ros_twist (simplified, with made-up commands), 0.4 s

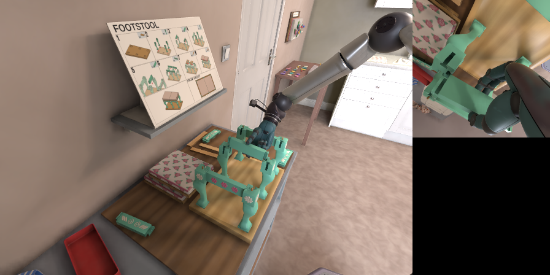R 578 -128 223, 30 95 -2, 5 -4 -100, 34, tips 15 21 124, 24 70 125, 6 70 126, -10 43 56, -22 42 51. Base. Camera 506 487 659, 30 -78 -55, -93 -36 1

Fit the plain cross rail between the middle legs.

twist: {linear: {x: -0.012, y: 0.002, z: 0.000}, angular: {x: 0.01, y: 0.02, z: 0.00}}
gripper: {position: 0.018}
thumb: {thumb_x: 0.000, thumb_y: 0.000, thumb_z: 0.000}
index: {index_x: 0.000, index_y: 0.000, index_z: 0.000}
middle: {middle_x: 0.000, middle_y: 0.000, middle_z: 0.000}
ring: {ring_x: 0.000, ring_y: 0.000, ring_z: 0.000}
little: {little_x: 0.000, little_y: 0.000, little_z: 0.000}
cmd_vel: {linear: {x: 0.000, y: 0.000}, angular: {z: 0.000}}
